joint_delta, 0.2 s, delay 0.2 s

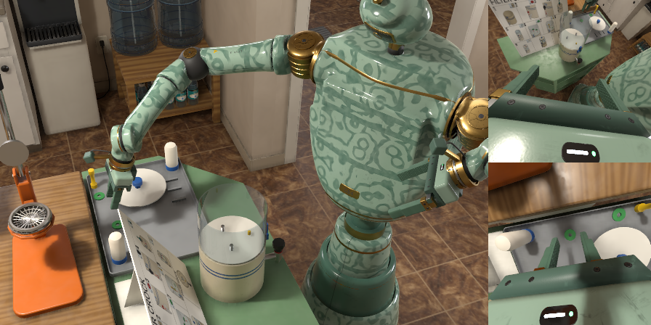R joints 72 63 -89 70 92 -67 -120, 522 -528 106, 26 -15 -95, -47 -88 1, 41. L joints 58 78 -25 135 -86 81 -35, 333 200 440, 26 -70 -67, -94 -35 0, 110. Torso joints 445. Base. Camera 1227 512 1266, -59 -48 -65, -64 77 2

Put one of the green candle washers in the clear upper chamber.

R454462495449459560525500 L499501500500501499500500 B500500500
